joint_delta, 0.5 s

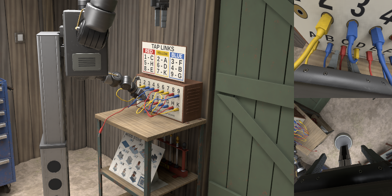R joints 161 9 -123 113 -40 57 -161, 379 -77 1444, 0 0 -100, 0 -100 0, 110. L joints -16 42 7 87 -8 -32 -125, 453 647 903, 67 37 -64, 48 -88 -1, 26. Torso joints 929. Base. Camera 13 -1576 1510, 20 95 -26, 98 -20 2

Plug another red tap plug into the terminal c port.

R499498499498500500499500 L307506615747478396587500 B500500500
